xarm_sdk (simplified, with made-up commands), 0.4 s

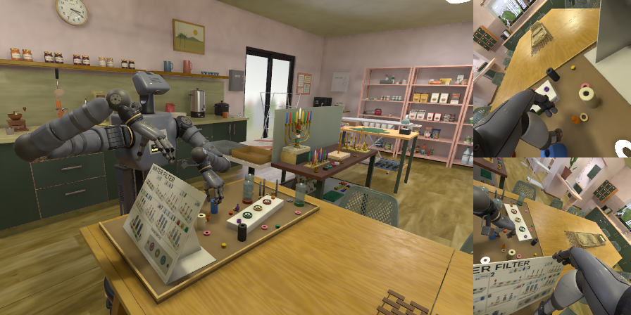R 446 -297 1114, 0 -1 -100, 87 50 0, 96, tips 15 -12 123, 21 106 124, 4 106 125, -13 107 122, -28 104 102. L 487 -24 861, 0 1 -100, -99 12 0, 30, tips 15 -24 124, 24 -69 126, 7 -69 125, -10 -40 66, -21 -39 59. Base. Camera 1123 -863 1361, -50 82 -27, 85 53 3
right.set_servo_cartesian([445.9, -297.2, 1114.2, -179.8, 0.2, 120.0])
right.set_gripper_position(850)
right.move_thumb(15.0, -12.0, 123.1)
right.move_index(21.1, 105.6, 124.2)
right.move_middle(4.0, 106.3, 125.3)
right.move_ring(-12.5, 106.7, 121.6)
right.move_little(-28.1, 104.4, 102.2)
left.set_servo_cartesian([486.5, -24.2, 861.3, 179.8, 0.3, -96.9])
left.set_gripper_position(263)
left.move_thumb(15.0, -24.4, 124.3)
left.move_index(23.6, -69.2, 125.5)
left.move_middle(6.8, -69.1, 125.3)
left.move_ring(-10.1, -40.1, 66.2)
left.move_little(-21.0, -39.1, 59.4)
base.move(0.0, 0.0, 0.0)

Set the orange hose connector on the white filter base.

right.set_servo_cartesian([445.9, -296.7, 1114.5, -179.8, 0.2, 120.0])
left.set_servo_cartesian([485.6, -52.5, 848.7, 180.2, 0.0, -97.2])
left.move_thumb(15.2, -24.8, 124.3)
left.move_index(23.8, -68.9, 125.7)
left.move_middle(6.8, -69.3, 125.4)
left.move_ring(-10.2, -40.9, 65.8)
left.move_little(-20.6, -39.1, 59.2)
